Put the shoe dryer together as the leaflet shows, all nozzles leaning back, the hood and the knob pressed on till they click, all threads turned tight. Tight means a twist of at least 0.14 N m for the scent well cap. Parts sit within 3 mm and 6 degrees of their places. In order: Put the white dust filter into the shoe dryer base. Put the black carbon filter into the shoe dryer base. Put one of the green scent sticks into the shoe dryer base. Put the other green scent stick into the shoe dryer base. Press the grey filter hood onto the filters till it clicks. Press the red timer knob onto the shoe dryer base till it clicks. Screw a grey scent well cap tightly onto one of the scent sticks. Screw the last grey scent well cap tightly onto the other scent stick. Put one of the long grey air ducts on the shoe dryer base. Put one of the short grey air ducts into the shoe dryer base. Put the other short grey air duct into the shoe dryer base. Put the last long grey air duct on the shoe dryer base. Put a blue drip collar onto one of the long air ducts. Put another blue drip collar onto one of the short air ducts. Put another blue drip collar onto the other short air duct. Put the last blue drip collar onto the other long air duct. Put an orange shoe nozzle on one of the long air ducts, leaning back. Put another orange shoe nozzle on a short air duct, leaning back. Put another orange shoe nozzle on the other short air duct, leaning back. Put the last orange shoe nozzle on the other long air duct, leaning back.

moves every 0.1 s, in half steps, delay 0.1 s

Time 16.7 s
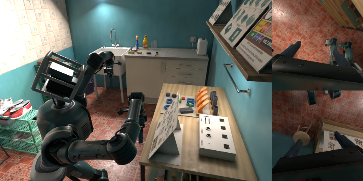C525 R502657450501600501479500598110e488612376 L451642592500600499521499402110e443576518

hold
R500496500 L500496500
R500484500e500484500 L500484500e500484500
R500468500e500466500 L500468500e500466500
R500456500e500456500 L500456500e500458500
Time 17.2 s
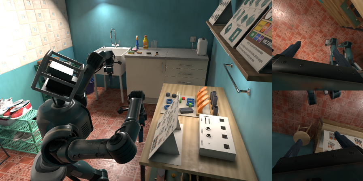C525 R503653450501600501479500598110e488609376 L451638592500600499521499402110e443572518

R500448500e500456502 L500448500e498458500
R500452500e500458502 L500452500e498460500
R500460500e500460500 L500460500e500460500
R500462500e500462500 L500462500e502460500
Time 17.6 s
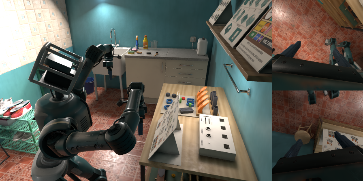C525 R502642450501600501479500598110e488599376 L451628592500600499521499402110e442563518

R500460500e500460500 L500460500e500460500
R500462500e500462500 L500462500e500462500
R500462500e500462500 L500462500e500462500
R500466500e500462500 L500466500e502462500
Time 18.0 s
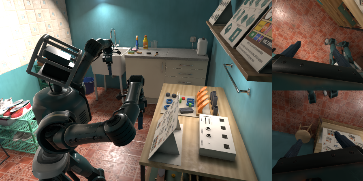C525 R502633450501600501479500598110e488590376 L451619592500600499521499402110e442554518

R500476500e500466498 L500476500e502464500
Le502480500
hold
hold
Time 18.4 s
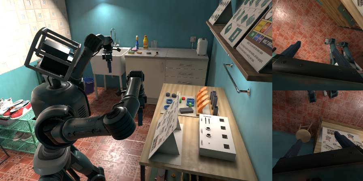C525 R502631450501600501479500598110e488586376 L451616592500600499521499402110e443550518

hold
hold
B501501501
B504504506
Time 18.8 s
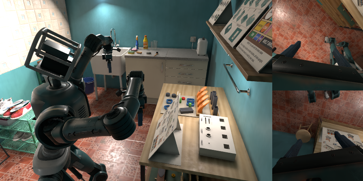C525 R502630450501600501479500598110e488586376 L451616592500600499521499402110e443550518

B510509514
B517516524
B523522533
B528527540
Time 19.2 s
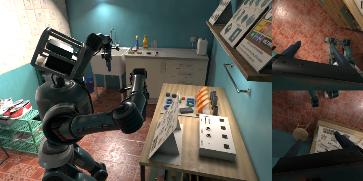C525 R508630465501600501473499596110e499586390 L447616603500600500527500404110e444550529

B531531546
B534534550
B536536552
B536536553
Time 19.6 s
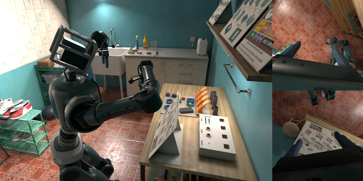C525 R516630495501600501460500592110e514586415 L437616624500600499540499408110e444550546

B534535551
B532533548
B529529542
B524523536
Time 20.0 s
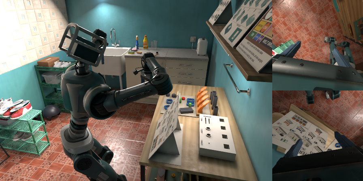C525 R521630535501600501445500584110e534586460 L421616649500600499555499416110e440550576

B519518528
B513512519
B507506510
B505503506
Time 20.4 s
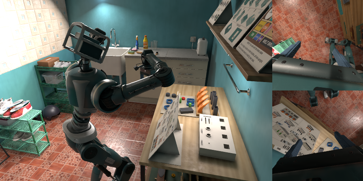C525 R521630550501600501440500580110e539586476 L414616657500600499560499420110e438550586

B512504513
B525508526
B537513539
B547517548
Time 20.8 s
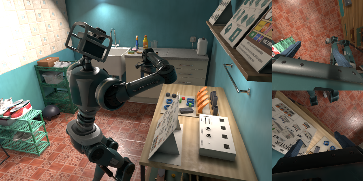C525 R524630565501600501434499575110e547586493 L409616664500600500566500425110e438550595

B553519555
B556520560
B557521562
B555521559
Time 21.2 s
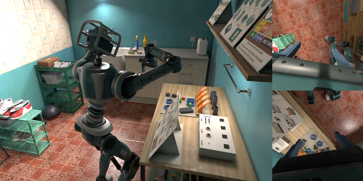C525 R527630600500600501423500564110e559586527 L398616679500600499577499436110e438550613

B551519554
B544516546
B535512537
B523508525
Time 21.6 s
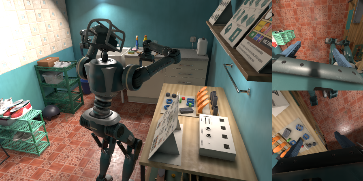C525 R523631638500600501414500550110e568586577 L383616695500600499586499450110e432550639

B510504512
hold
hold
hold
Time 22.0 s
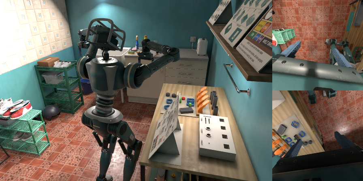C525 R522630642500600501413500548110e568586583 L380616695500600499587499452110e431550641

hold
hold
hold
hold
E490501
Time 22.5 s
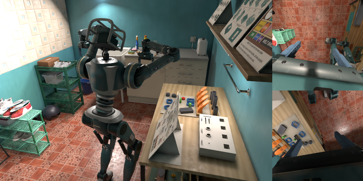C525 R522630641500600501413500549110e568586582 L381616695500600499587499451110e431550641

E466503
E434507
E402510
E376513
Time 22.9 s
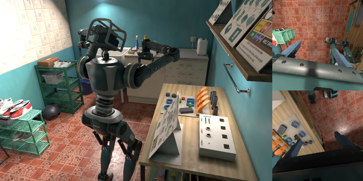C525 R522630642500600501413500549110e568586582 L381616696500600499587499451110e431550641

E360514
E357515
E366514
E386512
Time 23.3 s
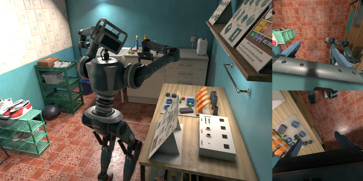C525 R522630642500600501413500549110e568586582 L381616696500600499587499451110e431550641

E416508
E451505
hold
hold
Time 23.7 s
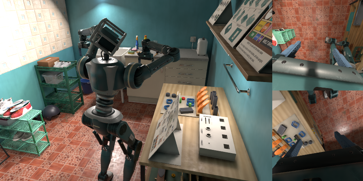C525 R522630642500600501413500549110e568586582 L381616696500600499587499451110e431550641

hold
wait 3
B501500500
B510503499
B525506499
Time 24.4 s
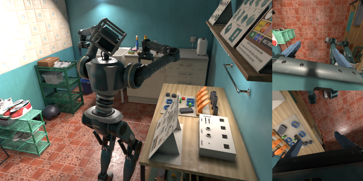C525 R522630642500600501413500549110e569586584 L381616696500600500587499451110e432550643

B536509499
B536509499
B527506499
B511502500
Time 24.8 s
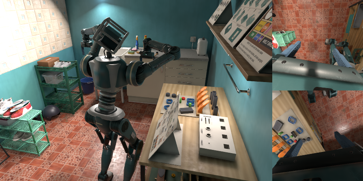C525 R526631657500600501413500549110e573586598 L385616711500600499587499451110e436550657

hold
hold
hold
hold
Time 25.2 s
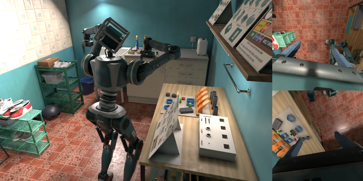C525 R527630657500600501413500549110e573586598 L385616711500600499587499451110e436550657

hold
hold
R512510501500514500495
R528524502500534500481
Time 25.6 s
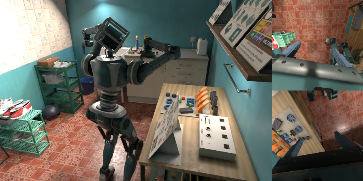C525 R527630657500600501413500549110e573586598 L385616712500600499587499451110e436550657

R550542502500558500500
R568554503500576500479
R574560502500584500500e519524466
R576562502500588500482e516522471
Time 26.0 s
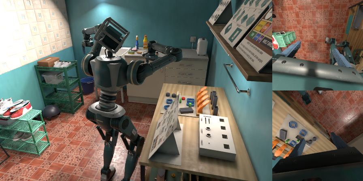C525 R537639658500600501440500580082e576590593 L385616712500600499587499451110e436550657

R577562504500590500500e516526473
R577562504500588500483e512526479
R577562504500588500500e511524481
R575560504500588500487
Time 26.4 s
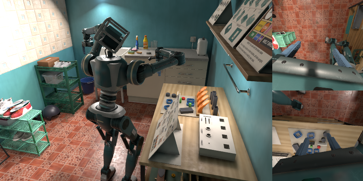C525 R554653659500600500504500600055e580596587 L386616712500600499587499451110e436550657

R576562502500590500500
R577562504500590498491
R577560504500588498500
R579562504500588498492
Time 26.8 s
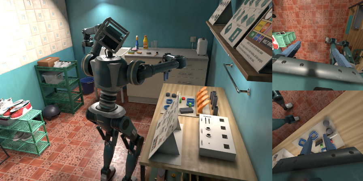C525 R574668660500600500573500569034e582603585 L386616712500600499587499451110e436550657

R577562504500588500500e501522508
R577562504502588500497e499520516
R573560504502586498500
R567556505500576498500
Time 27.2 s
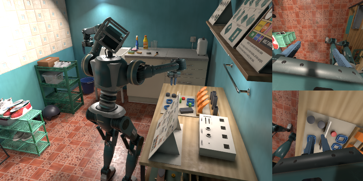C525 R591682660500600501600500508023e582609588 L386616712500600499587499451110e436550657

R544554503500550498500
R520552502502524498500
R504538502
R500524502
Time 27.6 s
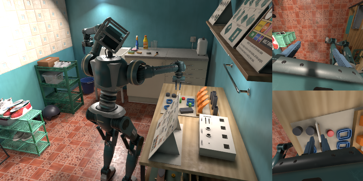C525 R599693661501600501597500476023e581613591 L386616712500600499587499451110e436550657

R500512500500500500500
hold
hold
hold
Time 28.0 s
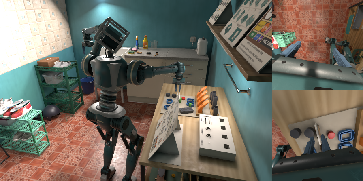C525 R599696661501600501597500475023e581615592 L386616712500600499587499451110e436550657

hold
R500508498
R500518498
R502526498
R500530498500498498500
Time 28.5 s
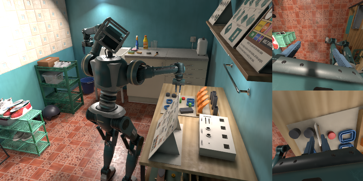C525 R599699660501600501597500475023e581616592 L386616712500600499587499451110e436550657

R500522498
R500514500
R502506500
hold
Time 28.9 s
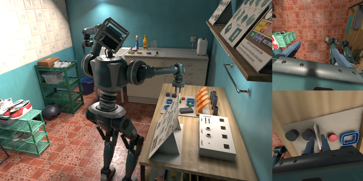C525 R599703660501600501597499476023e580618593 L385616712500600499587499451110e436550657

R500500500502500500477
hold
hold
hold
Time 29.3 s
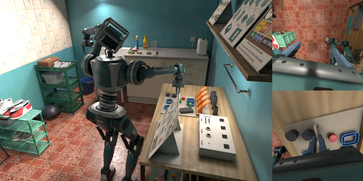C525 R599703660502600502597499476006e580618592 L386616712500600499587499451110e436550657

hold
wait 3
R500484500
R500468500
R500448500
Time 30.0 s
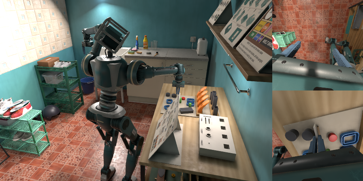C525 R599701660502600502597499476005e581617591 L386616712500600499587499451110e436550657

R501436492
R509442461
R514458429498502502500
R519478408
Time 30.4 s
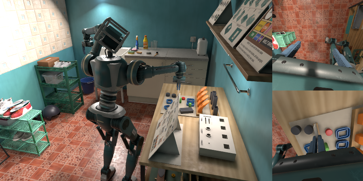C525 R600689654502600502597499476005e583611581 L385616712500600499587499451110e436550657

R522488400e507488407
R522492400
R520492402500502500500
R522492400
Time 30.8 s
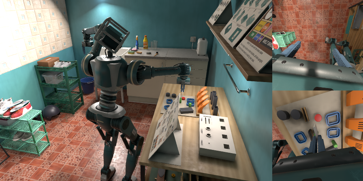C525 R606686633501600501597499475005e584610559 L385616712500600499587499451110e436550657

R522492400
R522492402500500502500
R522492402500502502500
R522492402
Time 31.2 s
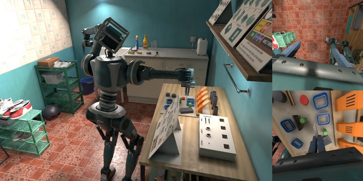C525 R611684610501600502597500474005e579614540 L385616712500600499587499451110e436550657

R522492402
R522492402
R524492402500502500500
R524492402e460524445
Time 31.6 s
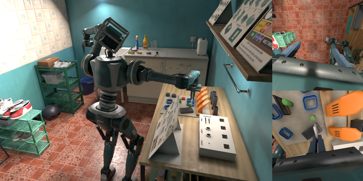C525 R616682588501600502596500473005e571617525 L385616712500600499587499451110e436550657

R522492400
R522492402
R524492402500502500500
R524492402
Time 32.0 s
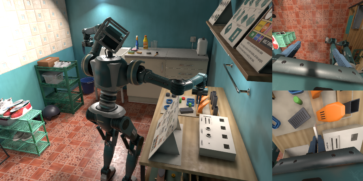C525 R621680566501600502596500472005e563621515 L385616712500600499587499451110e436550657

R523494404e474512476
R520508418e481512483
R515526441498502500500e487508491
R507540467
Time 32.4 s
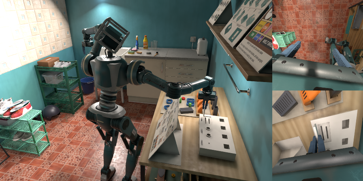C525 R626680546500600502596500471005e558624511 L385616712500600499587499451110e436550657

R501542492
R500532500
R500520500
R500510500
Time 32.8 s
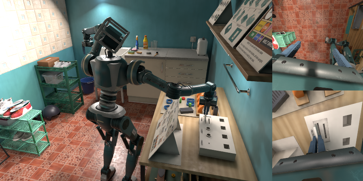C525 R627688544500600501596500471005e558624511 L386616712500600499587499451110e436550657

hold
hold
hold
R504502498
R508504495500500498500
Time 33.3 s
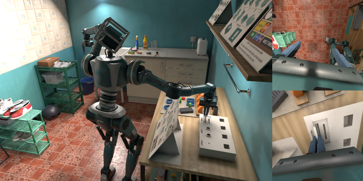C525 R627689544500600501596500471005e559624511 L386616712500600499587499451110e436550657

R508504493
R504506496
R502510498
R500510500
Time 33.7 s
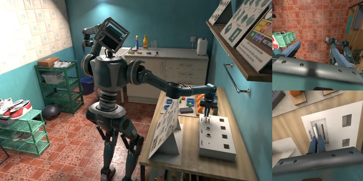C525 R628691543501600501596499471005e559624512 L385616712500600499587499451110e436550657

R500510500
R500510500
R500512500
R500510500
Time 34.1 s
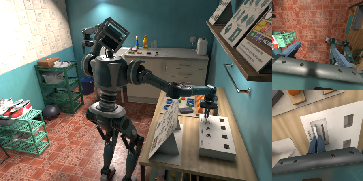C525 R628693543501600501596499471005e559624512 L386616712500600499587499451110e436550657

R500510500
R500510500
R500510500
R500510500e504508504
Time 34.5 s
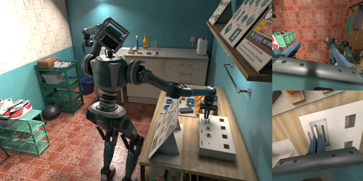C525 R628695543501600501596499471005e560624513 L386616712500600499587499451110e436550657

R500510500
R500510500
R500510500
R500510502
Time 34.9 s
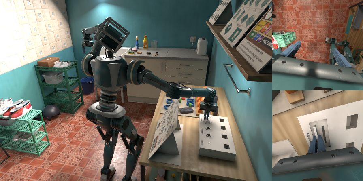C525 R628698543501600501596499471005e560624513 L386616712500600499587499451110e436550657

R500510500
R500506500
R500504500500500500500
hold
hold
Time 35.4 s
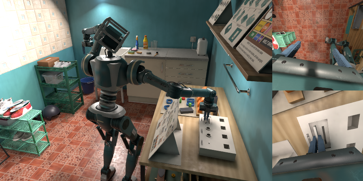C525 R628698543501600501596499471005e560624513 L386616712500600499587499451110e436550657

R500500500
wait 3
R500502500500500500510
R500502500500500500509
hold
hold
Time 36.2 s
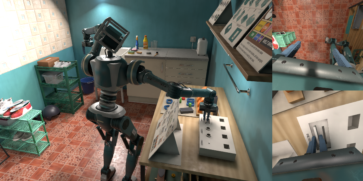C525 R628699543501600501596499471014e560624513 L386616712500600499587499451110e436550657

R500494500
R500484500
R498470504
R493456517
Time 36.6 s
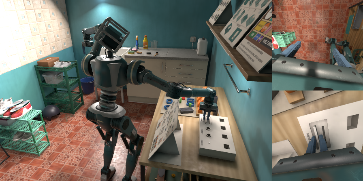C525 R628697543501600501596499471014e560624513 L386616712500600499587499451110e436550657

R483456537500500500503
R471476566e502500502
R465494587500498500500e511504511
R461500593
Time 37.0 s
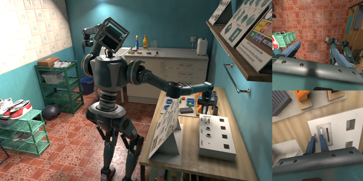C525 R624689551502600501596499471017e559623512 L385616712500600499587499451110e436550657

R461500593
R459500593500498502500
R459500593500498502503
R461500591
